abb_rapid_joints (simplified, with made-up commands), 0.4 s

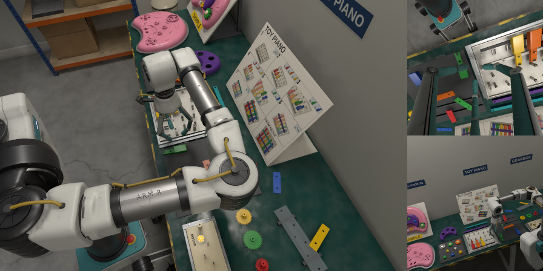R joints 94 19 -85 106 -92 95 -124, 421 62 62, 1 1 -100, 85 52 1, 43, tips 0 -28 200, 24 14 200, -24 14 200. Torso joints 255. Base. Camera 304 -490 812, 22 54 -82, 90 -44 -5
MoveAbsJ [94.0,18.6,-84.6,106.1,-92.3,94.7,-124.2], v10, fine, tool0;
g_MoveTo 42.9;
Set_thumb [0.0,-28.0,199.8];
Set_index [24.2,14.0,199.7];
Set_middle [-24.0,13.8,199.8];
Set_torso [255.0];
Set_base [0.0,0.0,0.0];

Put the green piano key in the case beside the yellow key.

MoveAbsJ [92.6,25.0,-85.9,109.9,-93.7,93.8,-140.8], v150, fine, tool0;
Set_thumb [0.0,-27.3,199.3];
Set_index [24.0,13.5,199.7];
Set_middle [-24.3,13.6,199.7];
Set_base [0.0,0.1,0.0];
